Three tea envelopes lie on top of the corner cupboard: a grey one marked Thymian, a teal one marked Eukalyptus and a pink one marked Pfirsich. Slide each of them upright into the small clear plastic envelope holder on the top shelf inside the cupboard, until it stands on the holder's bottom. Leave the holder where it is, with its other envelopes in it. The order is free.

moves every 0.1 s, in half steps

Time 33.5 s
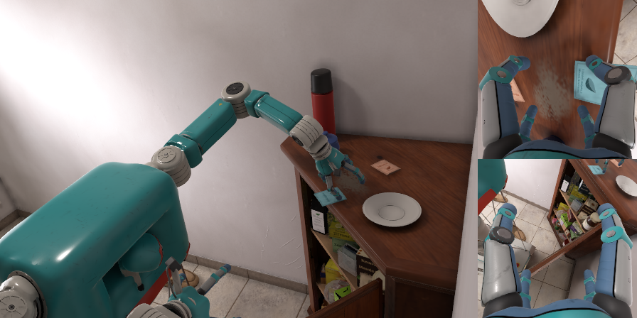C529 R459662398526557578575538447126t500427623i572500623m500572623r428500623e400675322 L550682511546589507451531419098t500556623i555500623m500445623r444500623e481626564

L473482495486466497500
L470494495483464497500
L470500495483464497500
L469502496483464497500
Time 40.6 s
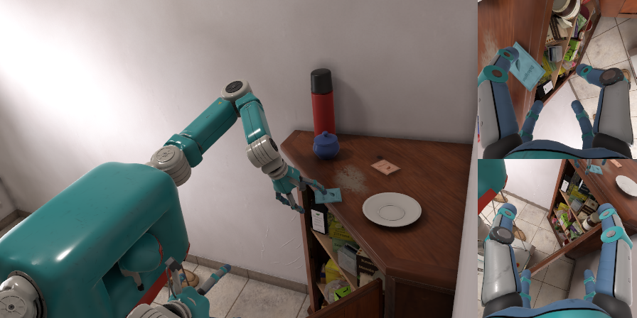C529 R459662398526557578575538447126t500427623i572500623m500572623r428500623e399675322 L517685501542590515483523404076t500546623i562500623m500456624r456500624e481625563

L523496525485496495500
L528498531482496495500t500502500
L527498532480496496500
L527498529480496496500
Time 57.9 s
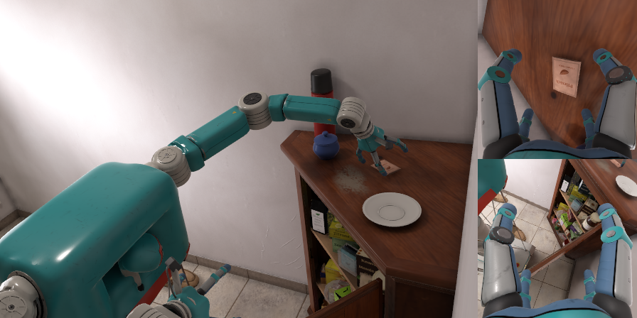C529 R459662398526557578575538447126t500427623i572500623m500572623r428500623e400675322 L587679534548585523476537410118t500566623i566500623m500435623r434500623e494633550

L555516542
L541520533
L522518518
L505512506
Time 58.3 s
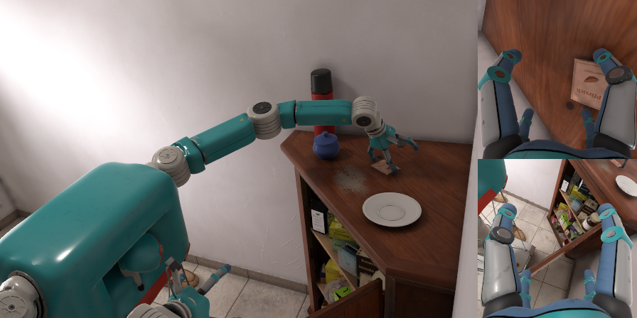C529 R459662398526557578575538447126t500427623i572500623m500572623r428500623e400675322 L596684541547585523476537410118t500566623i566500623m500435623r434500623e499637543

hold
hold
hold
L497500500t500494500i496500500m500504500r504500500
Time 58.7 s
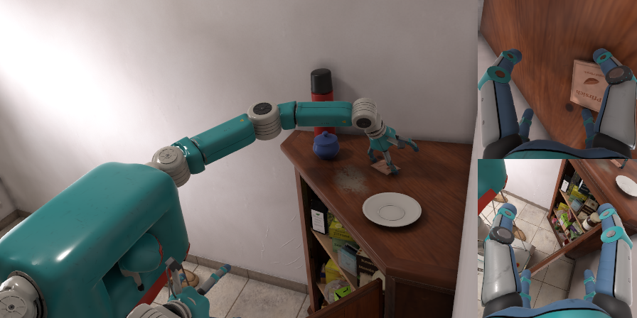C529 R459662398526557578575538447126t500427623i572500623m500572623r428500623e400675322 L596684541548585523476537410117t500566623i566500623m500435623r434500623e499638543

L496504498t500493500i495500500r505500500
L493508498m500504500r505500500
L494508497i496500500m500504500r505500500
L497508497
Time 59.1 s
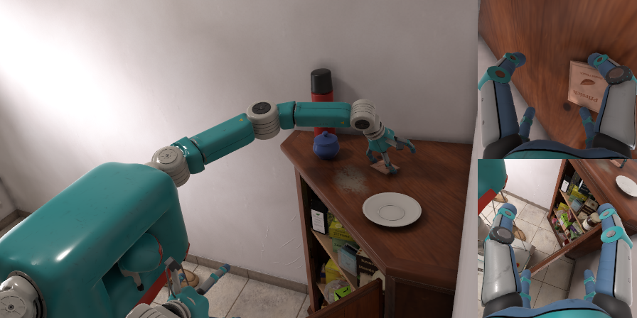C529 R459662398526557578575538447126t500427623i572500623m500572623r428500623e400675322 L595685541548585523476538411105t500558623i560500623m500440623r440500623e499638544

Lt500502500m500501500r503500501
Lt500498501i492500501m500507501r509500502
Lt500497501i492500501m500508501
L500506500i493500501r510500501
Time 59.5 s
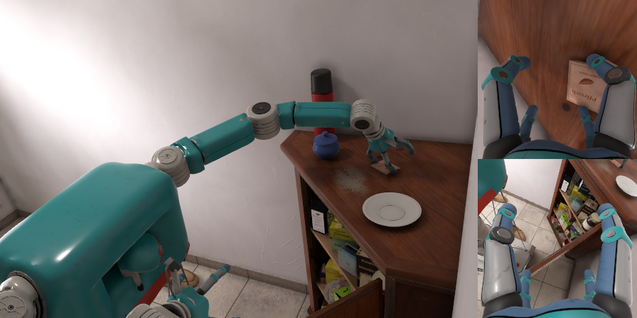C529 R459662398526557578575538447126t500427623i572500623m500572623r428500623e400675322 L594685540547585523476537410096t500557624i552500624m500447624r443500623e498638544

L492506500499492501500t500497500i496500500m500505500
L477508499497484503500t500498500i499500500m500501500r507500500
L462508497497476506500t500499500i502500499m500498499r505500500
L452508498495468507500t500499500m500497499r503500500
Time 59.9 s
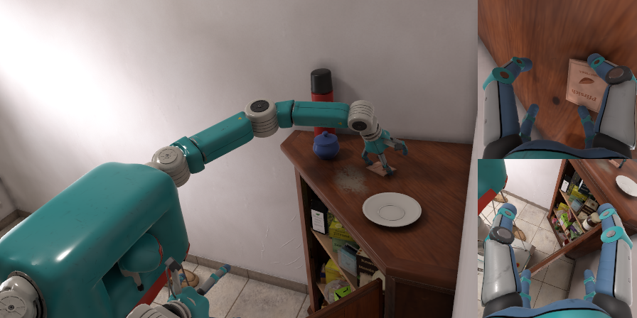C529 R459662398526557578575538447126t500427623i572500623m500572623r428500623e400675322 L589686540542587527487535407097t500559623i552500624m500448624r444500623e497636546

L446508498495464507500t500499500i503500499m500497499r502500500
L443508498497464506500i503500500m500497500r501501500
L443508498497464506500t500499500
L443508498497464506500i502500500m500498500
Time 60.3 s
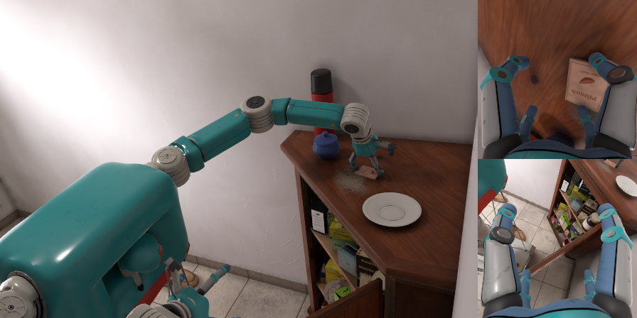C529 R459662398526557578575538447126t500427623i572500623m500572623r428500623e400675322 L578686539531589533511532406102t500560623i555500624m500445624r445500623e495634550

L443508498494466505500
L441508498494466505500
L441508498493464507500
L443510498491464508500
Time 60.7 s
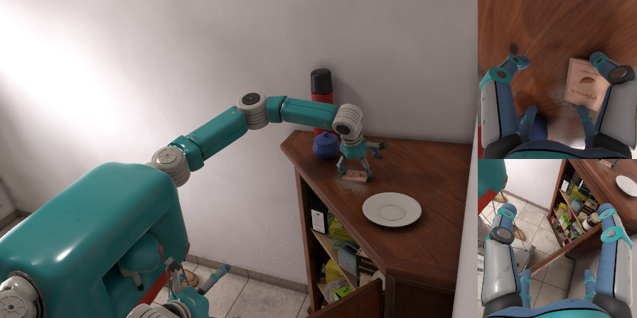C529 R459662398526557578575538447126t500427623i572500623m500572623r428500623e400675322 L566687539519592535534527410104t500561622i556500623m500444623r446500623e492633553

L443510498490466507500i501500500m500499500
L442510499487466507500
L443510501487466507500
L445508499487466504500
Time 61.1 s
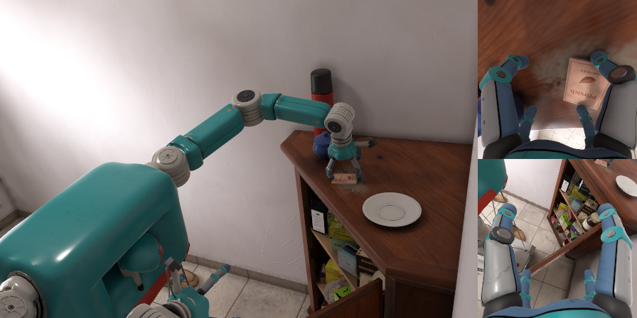C529 R459662398526557578575538447126t500427623i572500623m500572623r428500623e400675322 L554688538507595529554521418105t500562622i556500623m500444623r447500623e488632558

L445508496487468504500
L442508496486468502500
L442506496487466501500
L444506495490464501500
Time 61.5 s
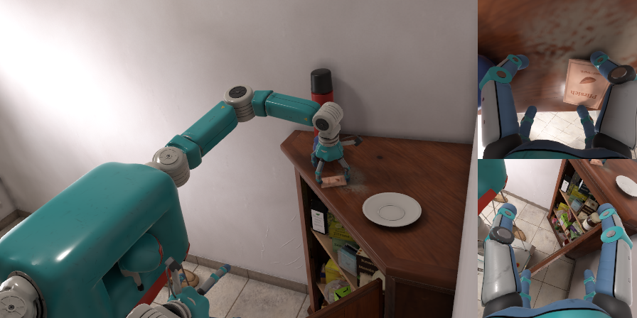C529 R459662398526557578575538447126t500427623i572500623m500572623r428500623e400675322 L543688537500598520572514432105t500562622i556500623m500443623r447500623e482630564

L447506492490466501500
L447504492492466500500
L454502494493470498500
L465502494496478498500
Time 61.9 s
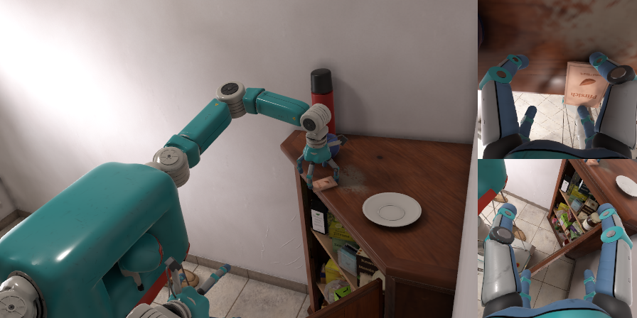C529 R459662398526557578575538447126t500427623i572500623m500572623r428500623e400675322 L533689535497599514586510450104t500561623i556500623m500443623r445500623e476627569

L482500498497488500500
Lt500498501
hold
hold
L499500501t500499500r501500500
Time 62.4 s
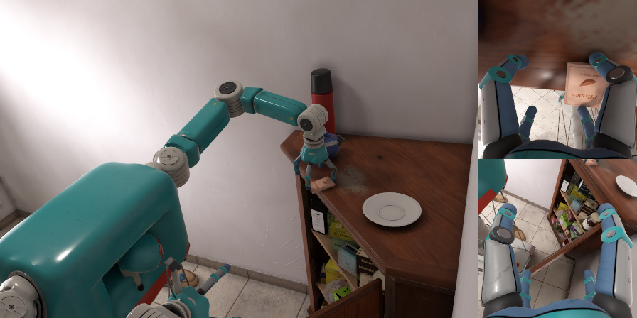C529 R459662398526557578575538447126t500427623i572500623m500572623r428500623e400675322 L532689535497599513587509452104t500561623i556500623m500443623r444500623e475627570

Lt500500499r501500500
L499498501t500502500i502500500m500498500r498500500
L499498501t500503500i503500500m500497500r497500500
Lt500504500i504500500m500496500r496500500
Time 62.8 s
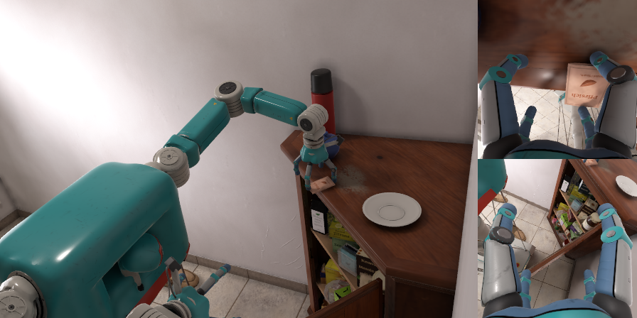C529 R459662398526557578575538447126t500427623i572500623m500572623r428500623e400675322 L531689535496599513587509452108t500563623i558500624m500442624r442500623e475627570

hold
Lt500503500r498500500
hold
hold
hold
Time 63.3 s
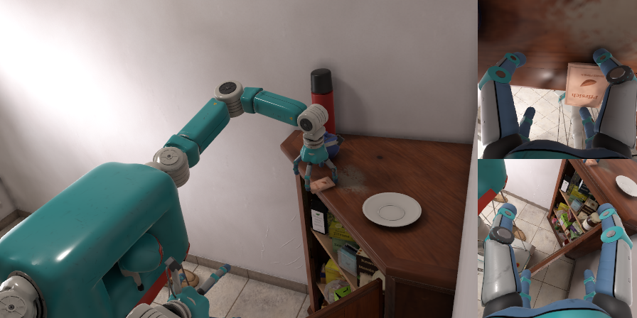C529 R459662398526557578575538447126t500427623i572500623m500572623r428500623e400675322 L531689535496599513587509452113t500566623i560500624m500439624r440500623e475627570

L500492500
L499482499501502499500t500500499
L497478494503512494500t500498500i501500500r498500500
L493482487508528488500t500497500m500499500
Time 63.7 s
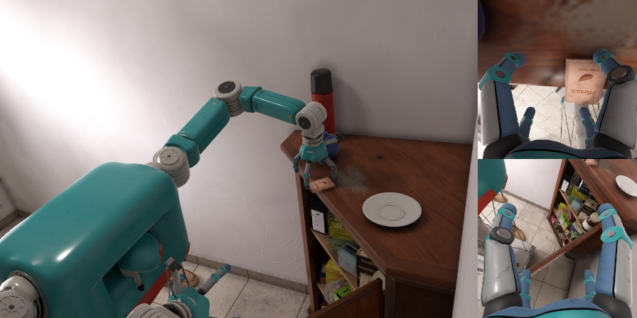C529 R459662398526557578575538447126t500427623i572500623m500572623r428500623e400675322 L531686534502599516583507444112t500565623i561500624m500439624r439500623e474626570

L492488483509538483500t500497501
L494490481509540481500
L494492481509540481500t500498500
L491494481509540481500
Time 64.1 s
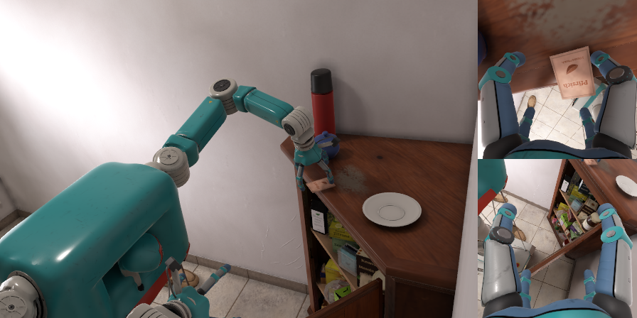C529 R459662398526557578575538447126t500427623i572500623m500572623r428500623e400675322 L531685530519596519566502425110t500562623i561500624m500439624r438500623e471625572

L492496483508540482500t500499500
L492496483508540482500
L491498481509540481500
L488502481509540481500
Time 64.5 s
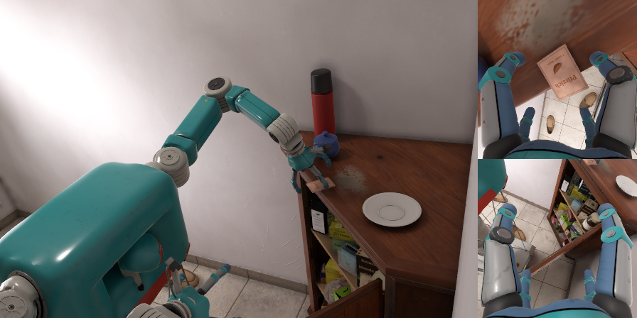C529 R459662398526557578575538447126t500427623i572500623m500572623r428500623e400675322 L529685526538591516540500409109t500562623i561500624m500439624r438500623e467623574

L484510482506534483500i501500500
L479522486505520490500
L482522492502508496500
L490512495
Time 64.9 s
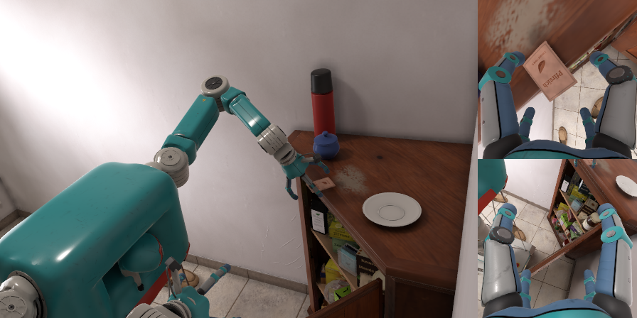C529 R459662398526557578575538447126t500427623i572500623m500572623r428500623e400675322 L526689523545588513528500404109t500562623i562500624m500439624r438500623e464623575

hold
hold
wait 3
L500496503
hold
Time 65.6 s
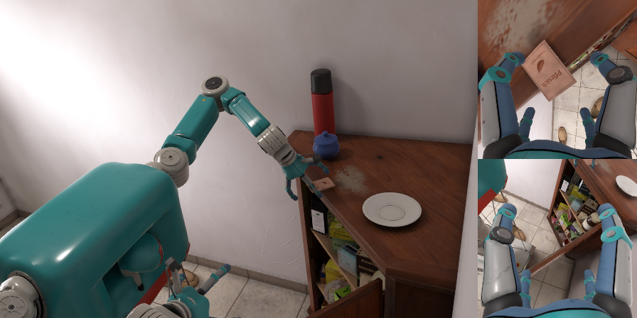C529 R459662398526557578575538447126t500427623i572500623m500572623r428500623e400675322 L526689523545588513528500404109t500562623i562500624m500439624r438500623e464623575

hold
hold
L497508500500504500500t500491500i493500500m500507500r509500500
L496516501500506500500t500488500i489500499m500511499r512500500
L496512501t500490500i489500500m500511500r512500500
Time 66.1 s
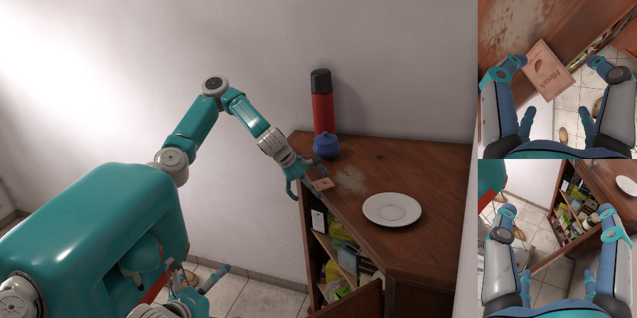C529 R459662398526557578575538447126t500427623i572500623m500572623r428500623e400675322 L526691523545588512526500403096t500554623i556500623m500445623r445500623e464623575

Lt500494500i489500500m500511500r512500500
Lt500496500i489500500m500510500r505500500
Lt500496500i495500500m500505500r505500500
Lt500494500i495500500m500504500r504500500
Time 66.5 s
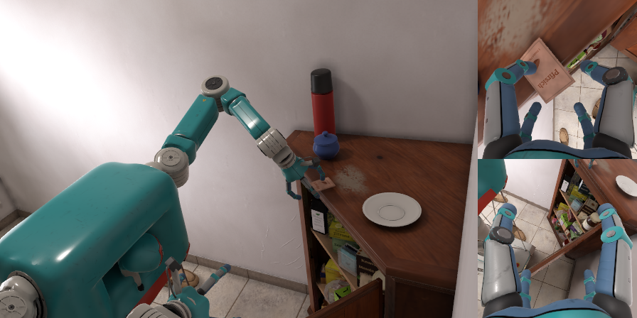C529 R459662398526557578575538447126t500427623i572500623m500572623r428500623e400675322 L526692523545588512525500403078t500547623i544500623m500456623r454500623e464623575

Lt500501500i494500499m500506499r507500499
Lt500499500i499500500m500501500r501500500
Lt500492500i493500500m500507500r507500500
Lt500488500i490500501m500511501r511500501
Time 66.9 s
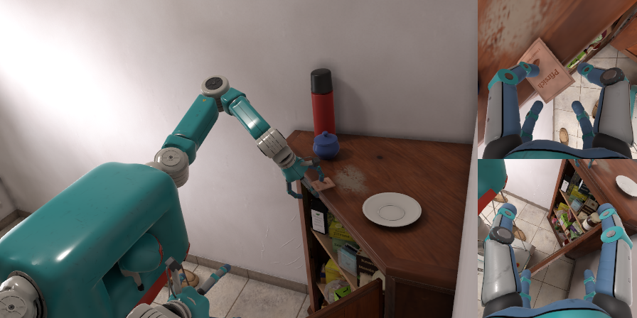C529 R459662398526557578575538447126t500427623i572500623m500572623r428500623e400675322 L526692523545588512525500403066t500541623i539500623m500461623r461500623e464623575

Lt500488500i490500500m500510500
Lt500495500i495500500m500505500r505500500
Lt500497500
Lt500496499i494500498m500507498r505500498
Lm500508498r506500498
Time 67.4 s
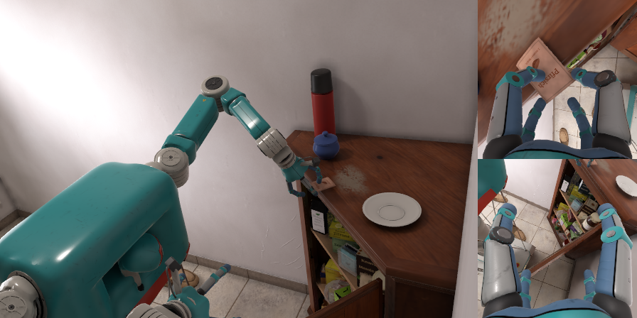C529 R459662398526557578575538447126t500427623i572500623m500572623r428500623e400675322 L526692523545588512525500403053t500534623i529500622m500468623r471500622e464623575

Lt500495499i494500499m500509498r506500499
hold
Li498500500
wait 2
Li503500501m500507499
hold
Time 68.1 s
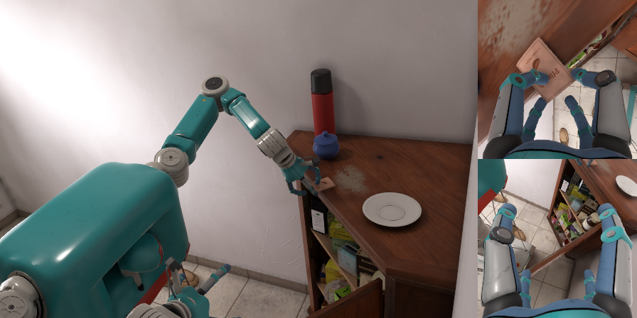C529 R459662398526557578575538447126t500427623i572500623m500572623r428500623e400675322 L526692523545588512525500403052t500534624i525500622m500468623r475500622e464623575

Li503500501
Li503500501m500507498
Li503500501
Li503500501
Li503500501
Li503500501
Li503500501
Li503500501
hold
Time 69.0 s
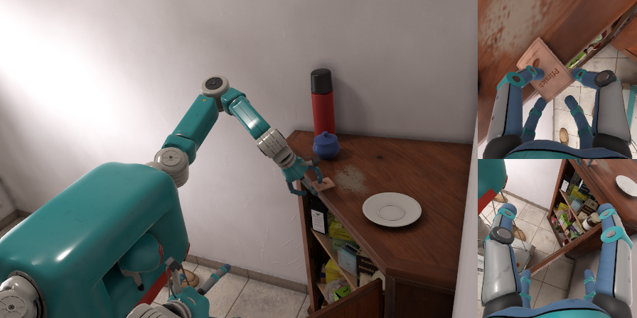C529 R459662398526557578575538447126t500427623i572500623m500572623r428500623e400675322 L526692523545588512525500403052t500534624i533500625m500468623r475500622e464623575

hold
L499484501i520500500
L496470498501504501500
L484460485510516505500i520500499
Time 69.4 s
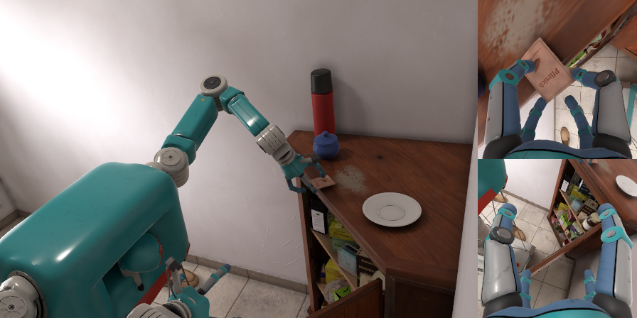C529 R459662398526557578575538447126t500427623i572500623m500572623r428500623e400675322 L525688523545589512523501403052t500534624i550500626m500468623r475500622e463622575

L469458469518530511500i520500497
L458470460523538516500i519500496
L455482457526542519500i519500494
L456496459526544522500
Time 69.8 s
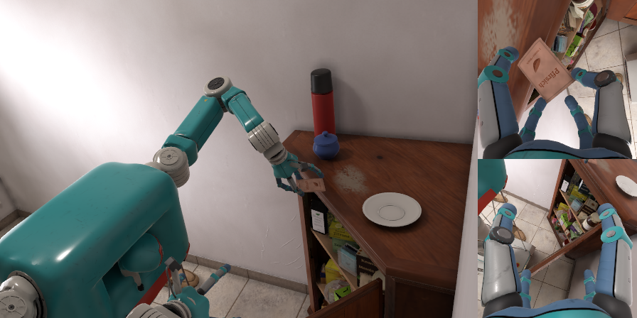C529 R459662398526557578575538447126t500427623i572500623m500572623r428500623e400675322 L516683514538591515493519402052t500534624i572500621m500468623r475500622e467623573

L459504464525542524500e544506473
L466514472526542522500
L473520476527544521500
L484534482529542520500
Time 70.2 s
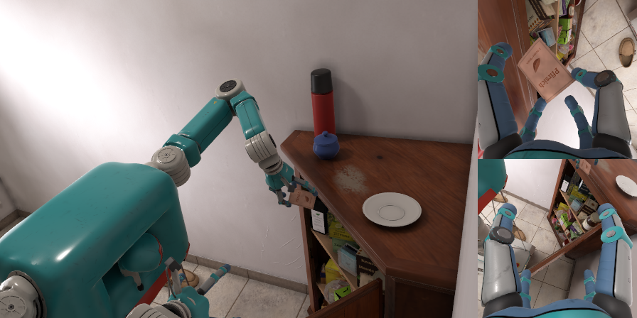C529 R459662398526557578575538447126t500427623i572500623m500572623r428500623e399675322 L510687509529593523459534415052t500534624i576500619m500468623r475500622e477625567

L493542487530542518500
L502550493532542514500
L507554496531542513500
L511560500532542511500
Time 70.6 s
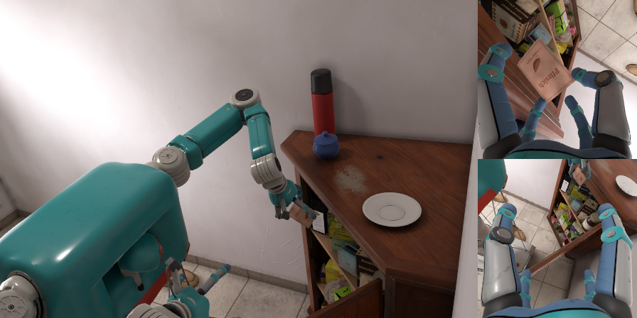C529 R459662398526557578575538447126t500427623i572500623m500572623r428500623e399675322 L510698507528589535432544442052t500534624i576500619m500468623r475500622e487631559

L517564503532542511500
L521566505532544511500
L524564505531544513500
L524562505532544511500e527532464
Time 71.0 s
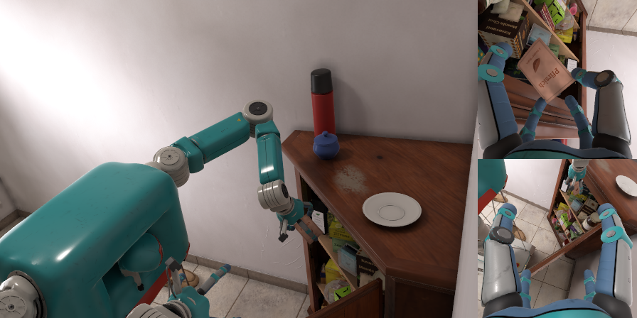C529 R459662398526557578575538446126t500427623i572500623m500572623r428500623e399675322 L515712509533582546414547478052t500534624i576500619m500468623r475500622e494640552

L525560507531542510500e525532466
L528560507532542511500
L528560507532542511500
L528560507532542511500
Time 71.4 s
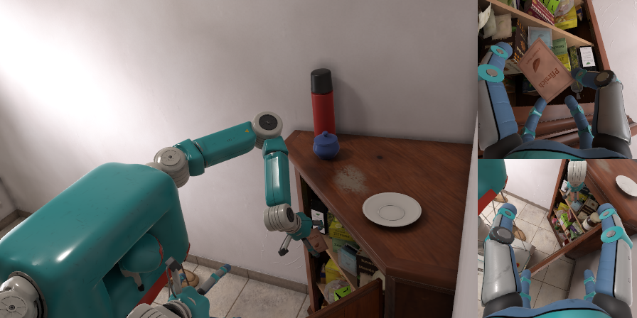C529 R459662398526557578575538447126t500427623i572500623m500572623r428500623e400675322 L522726510543574553410540517052t500534624i576500619m500468623r475500622e499647545

L528560510532542511500
L529560511532544511500
L531558510532544511500
L532552508532542511500
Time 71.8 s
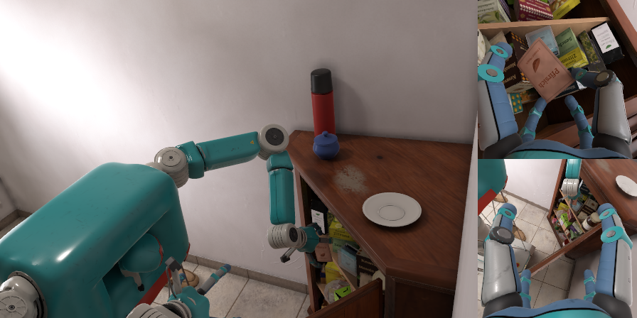C529 R459662398526557578575538446126t500427623i572500623m500572623r428500623e400675322 L529739512554565554419524553052t500534624i576500619m500468623r475500622e501655539

L534546510534542510500
L538536514532542508500
L543528517532540508500
L552522533528528498500
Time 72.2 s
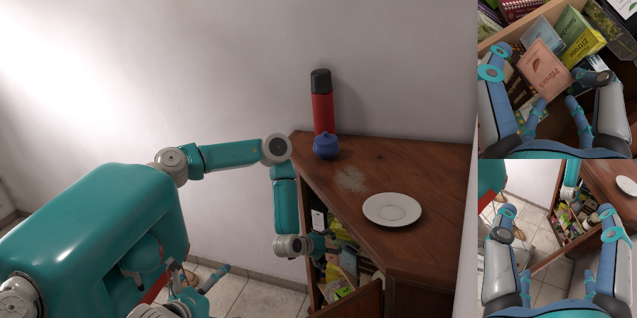C529 R459662398526557578575538447126t500427623i572500623m500572623r428500623e400675322 L538747515566556551437503578052t500534624i576500619m500468623r475500622e502659534

L555518547523516490500
L545510546515506489500
L528502531
L512498516
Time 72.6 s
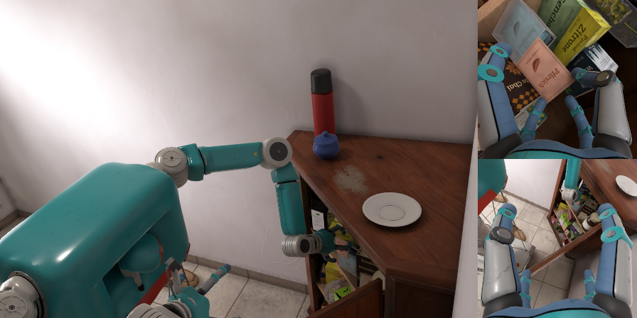C529 R459662398526557578575538447126t500427623i572500623m500572623r428500623e400675322 L547749524571547552441500581052t500534624i576500619m500468623r475500622e502662534

hold
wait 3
L501496501
L506496503
L508498503
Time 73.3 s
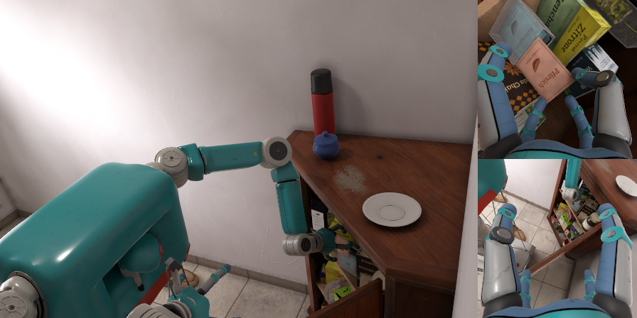C529 R459662398526557578575538447126t500427623i572500623m500572623r428500623e400675322 L547749524571547552441500581052t500534624i576500619m500468623r475500622e502662534

L508498503501500501500
L508498503
L510500505
L508504506
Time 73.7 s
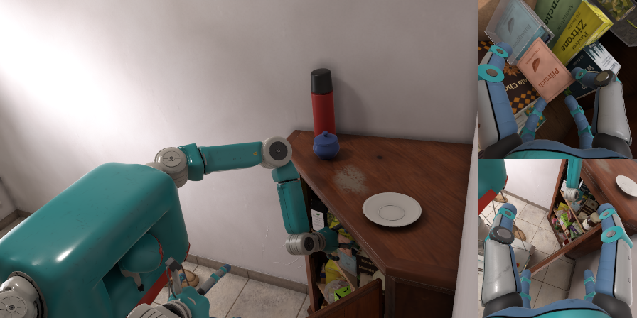C529 R459662398526557578575538447126t500427623i572500623m500572623r428500623e400675322 L550749525571547553441499581052t500534624i576500619m500468623r475500622e502662534

L505506506
L505506506
L505508506
L505508506
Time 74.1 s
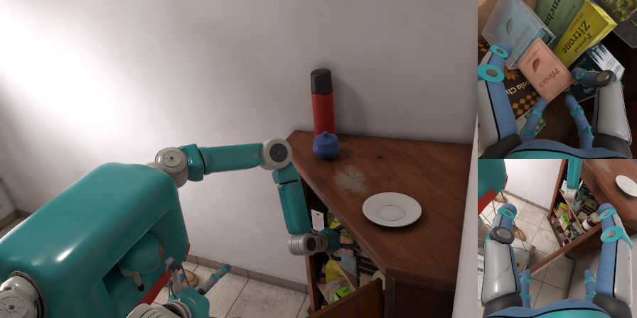C529 R459662398526557578575538447126t500427623i572500623m500572623r428500623e400675322 L551751526571547553441499581052t500534624i576500619m500468623r475500622e502663534

L505506506
L504502504
hold
hold
